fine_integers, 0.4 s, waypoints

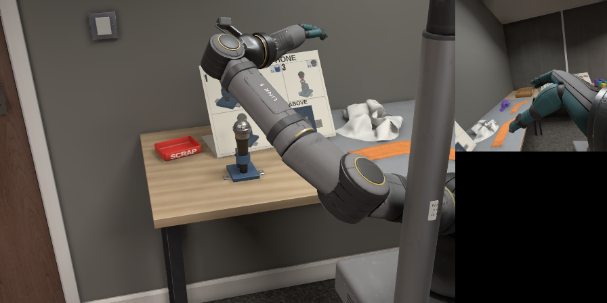R 338 216 460, 79 -47 -40, -30 -86 42, 81, tips 13 -10 103, 18 89 104, 3 90 105. Base. Camera -650 555 706, 89 -17 -42, -21 -98 -5
33834,21642,46025,22558,-717,12901,8060,1259,-1033,10330,1784,8897,10428,338,8962,10529,0,0,0

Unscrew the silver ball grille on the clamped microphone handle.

33841,21662,46041,22571,-733,12895,8060,1258,-1031,10331,1784,8896,10429,337,8961,10529,8647,5767,13
